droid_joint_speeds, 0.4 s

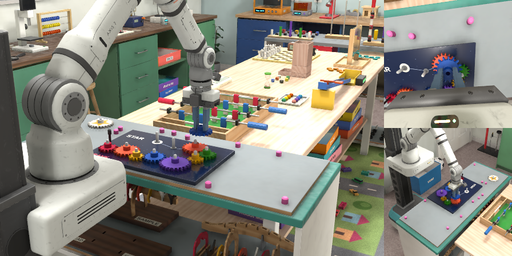R joints 7 42 99 0 38 -5, 614 -65 111, 1 0 -100, -2 -100 0, 23. Torso joints 535. Base. Camera -703 -770 637, 82 46 -34, 49 -87 0

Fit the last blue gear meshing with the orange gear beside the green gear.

[-0.32, -0.06, 0.22, 0.00, -0.16, 0.31, 1.00, 0.000, 0.000, 0.000, 0.000]
